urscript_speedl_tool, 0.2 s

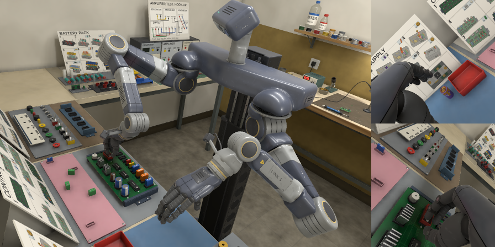R -199 667 905, -6 100 5, -67 -8 74, 9, tips 15 35 123, 24 59 125, 6 59 125, -10 42 58, -22 41 52. L 61 550 531, -17 98 -9, 86 20 48, 96, tips 15 12 123, 21 -106 124, 4 -106 125, -13 -107 122, -28 -104 102. Base. Camera 741, 7 48 87, 99 -14 0

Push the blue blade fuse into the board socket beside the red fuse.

speedl(in_tool([0.203, 0.156, 0.009, 0.15, -0.02, -0.04]), a=5) # right
rq_move(224) # right
set_thumb([0.000, 0.000, 0.000]) # right
set_index([0.000, 0.000, 0.000]) # right
set_middle([0.000, 0.000, 0.000]) # right
set_ring([0.006, -0.011, 0.001]) # right
set_little([-0.005, -0.001, -0.002]) # right
speedl(in_tool([0.000, 0.000, 0.000, 0.00, 0.00, 0.00]), a=5) # left
rq_move(0) # left
set_thumb([0.000, 0.000, 0.000]) # left
set_index([0.000, 0.000, 0.000]) # left
set_middle([0.000, 0.000, 0.000]) # left
set_ring([0.000, 0.000, 0.000]) # left
set_little([0.000, 0.000, 0.000]) # left
set_base([0.000, 0.000, 0.00])
